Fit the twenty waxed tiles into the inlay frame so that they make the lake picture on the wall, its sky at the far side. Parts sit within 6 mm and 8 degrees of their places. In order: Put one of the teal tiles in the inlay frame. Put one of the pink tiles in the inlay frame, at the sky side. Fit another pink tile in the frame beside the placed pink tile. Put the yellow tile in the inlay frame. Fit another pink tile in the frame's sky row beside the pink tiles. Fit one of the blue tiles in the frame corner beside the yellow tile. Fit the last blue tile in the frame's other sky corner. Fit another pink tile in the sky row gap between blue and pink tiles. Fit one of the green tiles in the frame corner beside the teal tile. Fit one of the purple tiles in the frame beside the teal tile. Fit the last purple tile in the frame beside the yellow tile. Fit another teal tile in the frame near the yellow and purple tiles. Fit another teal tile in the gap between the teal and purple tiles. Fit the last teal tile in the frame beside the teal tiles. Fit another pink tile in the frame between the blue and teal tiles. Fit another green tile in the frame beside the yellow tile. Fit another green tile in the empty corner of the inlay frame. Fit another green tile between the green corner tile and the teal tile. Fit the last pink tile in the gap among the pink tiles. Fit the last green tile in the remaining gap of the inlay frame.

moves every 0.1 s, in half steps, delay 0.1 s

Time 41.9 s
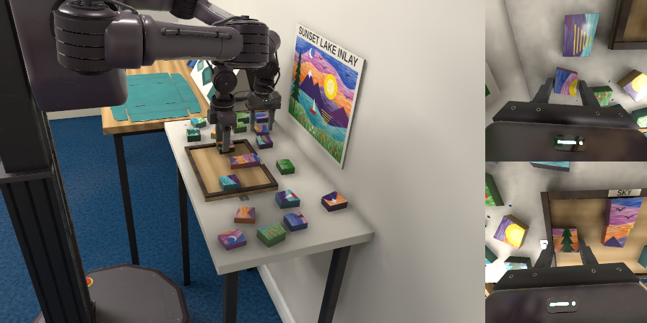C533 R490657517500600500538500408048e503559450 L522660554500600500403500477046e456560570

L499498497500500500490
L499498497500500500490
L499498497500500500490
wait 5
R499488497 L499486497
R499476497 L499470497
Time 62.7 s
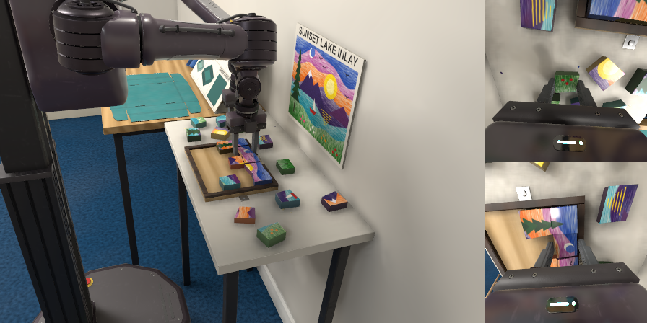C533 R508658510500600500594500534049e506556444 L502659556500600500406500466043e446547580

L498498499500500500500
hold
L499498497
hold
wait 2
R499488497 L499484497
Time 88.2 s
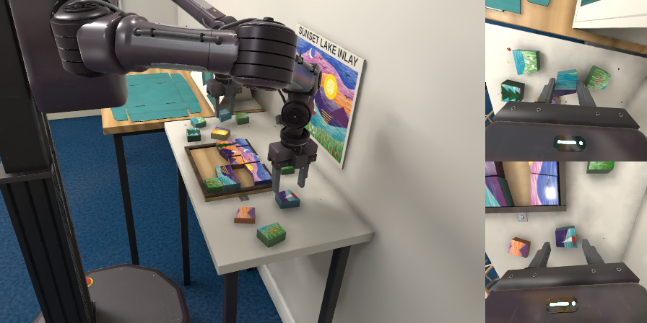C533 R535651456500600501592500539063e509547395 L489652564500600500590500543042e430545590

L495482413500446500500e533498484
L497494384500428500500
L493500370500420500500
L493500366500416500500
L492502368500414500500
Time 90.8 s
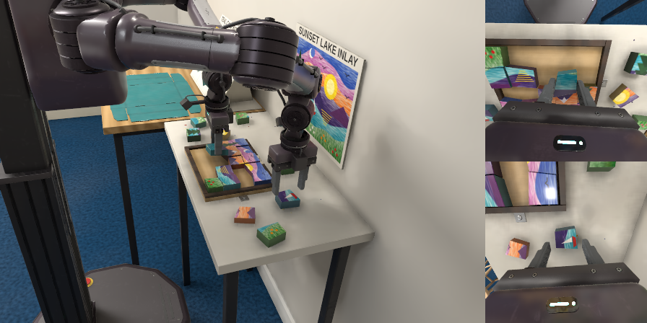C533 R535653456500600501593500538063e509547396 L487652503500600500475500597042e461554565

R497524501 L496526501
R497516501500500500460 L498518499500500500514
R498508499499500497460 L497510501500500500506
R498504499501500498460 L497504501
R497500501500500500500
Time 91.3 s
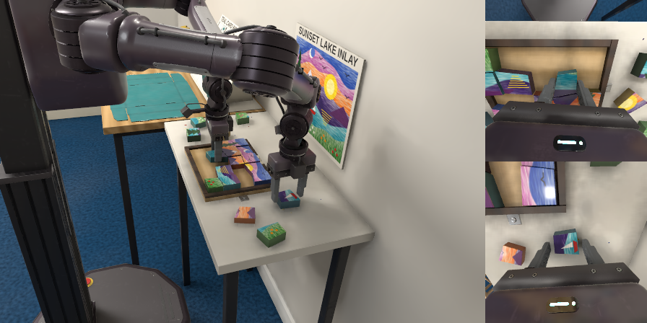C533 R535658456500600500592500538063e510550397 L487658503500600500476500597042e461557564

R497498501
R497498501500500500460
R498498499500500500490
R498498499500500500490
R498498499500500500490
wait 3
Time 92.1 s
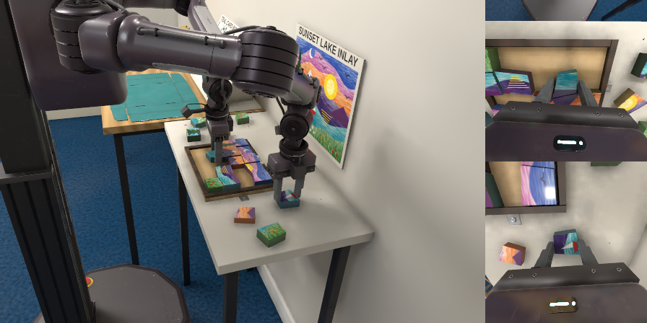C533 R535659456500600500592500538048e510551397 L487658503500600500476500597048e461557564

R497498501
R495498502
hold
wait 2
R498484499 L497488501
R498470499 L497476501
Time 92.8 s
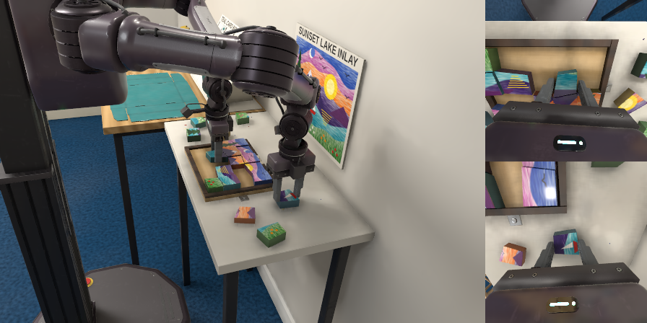C533 R535658456500600500592500538048e510551397 L487658503500600500476500597048e461557564

R497452501 L497466503
R494444504498496499500 L494462506500498500513
R486450510498480499500 L491472520500496500500
R477464517500458500500e502474513 L485488537500494500500
R464480530500432500500e505476523 L480496557498492499500
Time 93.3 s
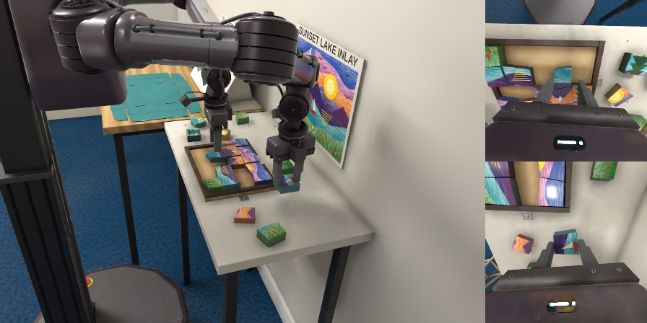C533 R533646457500600500588500548048e509545395 L485650506500600500474499596048e459553567

R452492540500410500500e507484534 L478498569500490500500
R443498546500396500500e507482545 L474498573500488500500
R441498547500392500500 L472500573500488500500
R441498547500392500500 L474500573500488500500
R442498545500392500500 L476498572500488500500
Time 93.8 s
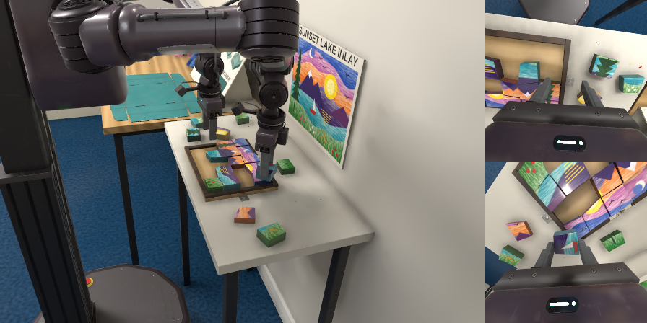C533 R520645469500600500516500599048e510539404 L479650525500600500464500593061e445551581

R442500545500390500500e501478556 L475498572500488500500e439488535
R443500546502390501500e498476559 L475498572500488500500
R443498546500392500500e496476560 L475500572502490501500
R442498543501392498500e492480565 L475500572502488501500
R442502543500390500500 L475500572500488500500
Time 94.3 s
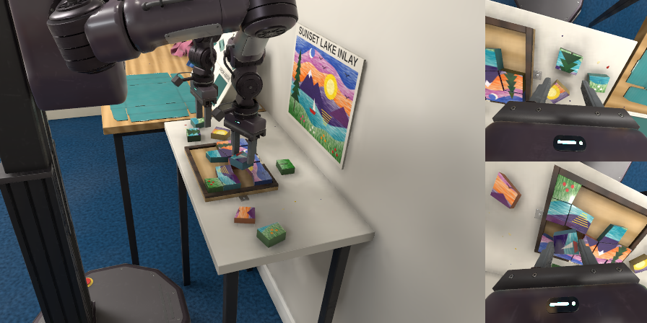C533 R504645482500600500423500563048e510533419 L473650545500600500454500589061e427549591

R444504544500392500500 L476500568500488500500
R450506539502404501500 L479502560500490500500
R460508530502420501500 L483502549502492501500
R475506517500448500500 L489502530
R487502508500474500500 L495500515500498500500
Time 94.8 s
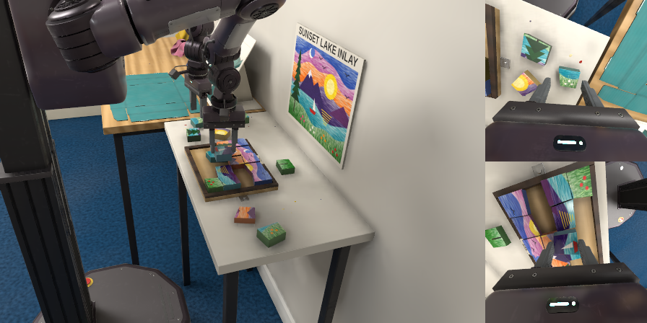C533 R491647492500600500402500480048e507529436 L467651562500600500446500584061e411549596

R495500502500490500500 L497498503500498500500
hold
L499498497
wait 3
R499500496 L499498496
R500500494 L500498494
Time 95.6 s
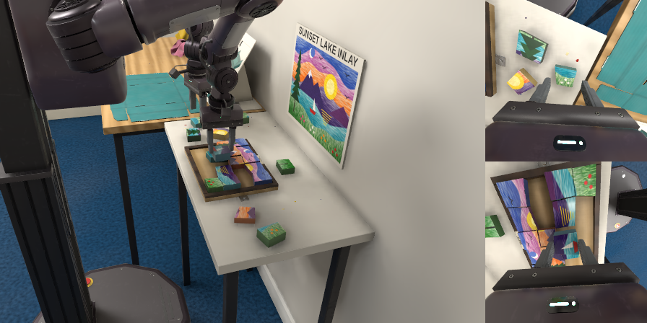C533 R490647493500600500404500473048e506529438 L467651563500600500445500583061e409549596

hold
hold
hold
R498506499 L498508499
R498514499 L498518499501498498500
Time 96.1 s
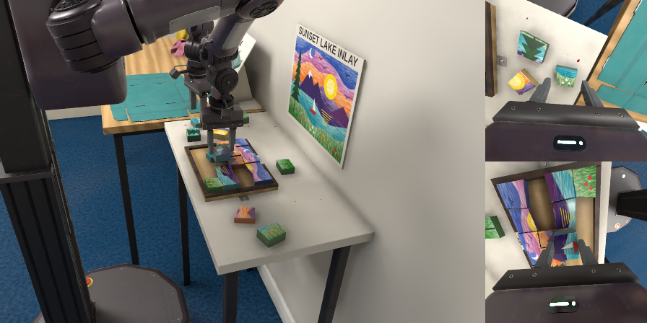C533 R490647493500600500404500473048e506529438 L467651563500600500445500583061e410549596

R499524497 L500528500
R499530497 L500534500
R499528497e500518513 L499530497
R499520497502502501514e499510510 L499522497500500500460
R499510497500502500507e501508503 L499512497500500500460
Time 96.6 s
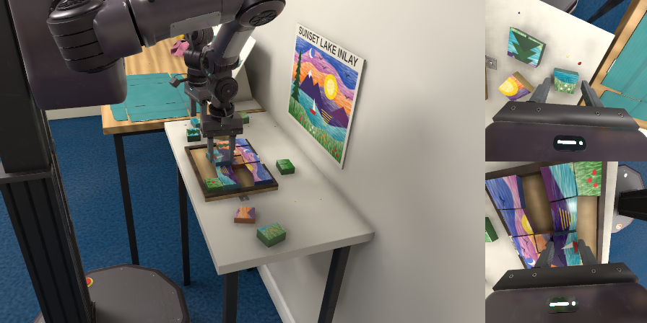C533 R490654493500600500404500473048e506533440 L467658563500600500444500583061e412552595

R499502497500500500500e499504504 L499504497500500500460
Re499502502
hold
R499500497 L499498497500500500460
L499498497500500500490
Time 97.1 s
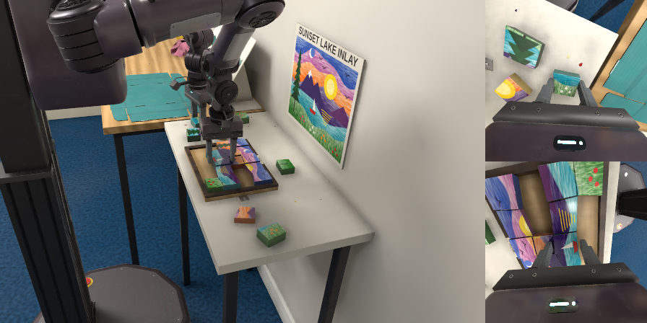C533 R490655493500600500404500474055e506534441 L467660563500600500444500583046e413552595

L499498497500500500490
L499498497501500498490
hold
L498498499
hold
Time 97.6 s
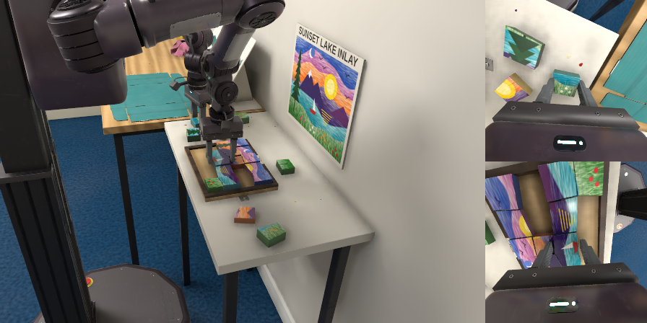C533 R490656493500600500404500474055e506534441 L467660563501600500444500583046e412552595

hold
hold
R499490497 L499484497
R499482497 L499470497502500501500
R499476497 L499454497
R498474493500504500504 L500444494500504500500e497476501
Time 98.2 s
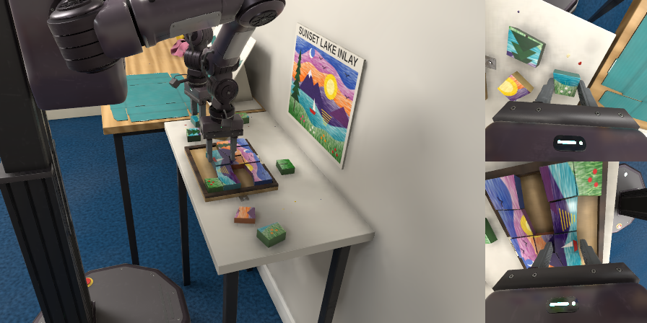C533 R491654493500600500404500474055e506533440 L467657563500600500444500583046e411552596

R504480482500516500500 L502450484500516500500e504478499
R508490471500528500500 L503464469499534502500
R513496458500540500500 L508482448499560502500
R517498447500550500500 L511494432500584500500
R520500439500558500500 L512498419500598500500
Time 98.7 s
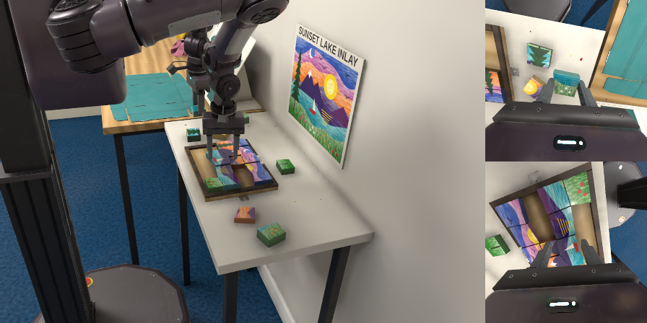C533 R492650487500600500400500493059e508531433 L468647557500600500468500595046e414547595

R518500438500560500500 L514498414500604500500e579490475
R517500440500560500500e512524426 L514498414500606500500e584488468
R519500441501558498500e507528420 L514498414500606500500e583490464
R518500438500558500500e501530420 L512500413498606499500e581492457
R519498441500558500500e497530420 L512498413500606500500
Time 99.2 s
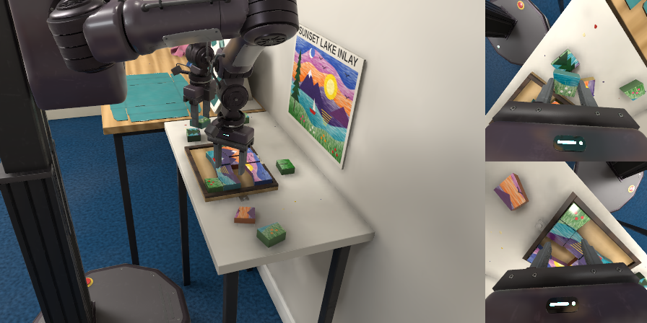C533 R498650471500600500412500548059e511536413 L472647534500600500561500579046e434545588

R519498441500560500500 L514498414500606500500
R517500440500560500500 L514498414498608499500
R517500440500558500500 L513498415498608499500
R519500441498558499500 L513498415500606500500
R518500443500558500500e476524436 L513502415500604500500
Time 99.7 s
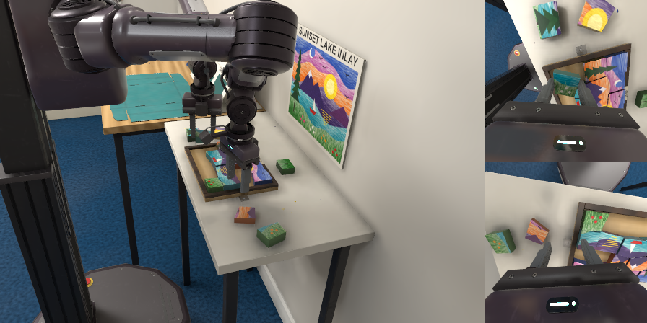C533 R504650455500600501452499588059e508541392 L476647510500600500599500488046e455543572

R518500445500556500500e473528437 L512504419500602500500
R514502450500548500500e476518453 L510506429498590499500
R511502464500538500500e483508471 L507508445498572499500
R505502479498524499500e491502484 L503506467498546499500e517492457
R501500490498512499500 L501502485500522500500e510492478
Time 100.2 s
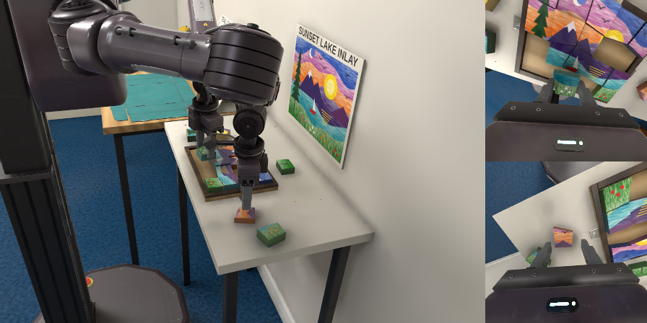C533 R508651441500600501498499600059e501545376 L480649490500600500554500416046e467541552

L499500497500508500500
R497500501
R497500501500500500500
hold
hold
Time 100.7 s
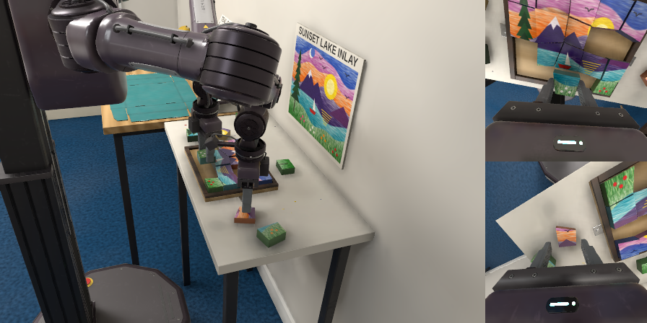C533 R509651439500600500504500600059e501545376 L480649488500600500545500411046e469540549

hold
R497496503 L497500503
R496496505
L497500503
hold
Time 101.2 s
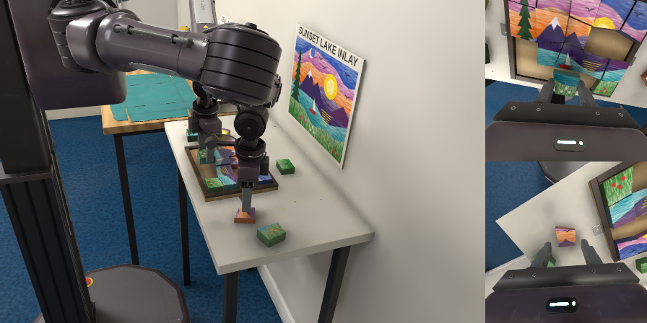C533 R509651440500600500504500600059e501545376 L480649488500600500545500411046e469540549

L497498501
hold
R497504501 L497502501
R497512501 L497510501
R499522502 L497520501
R499532502 L497528501
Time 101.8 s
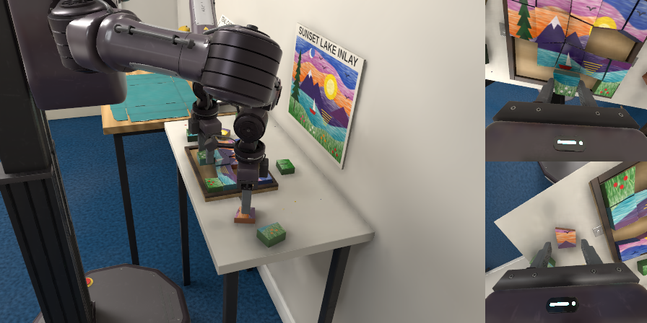C533 R509653440500600500504500600059e501546376 L480651488500600500545500411046e469541549

R499534502 L499528502
R497526501 L497522501
R498516499501500498460 L497514501501498498514
R497506501501500498460 L497506501501498498506
R497502501500500500460 L497502501
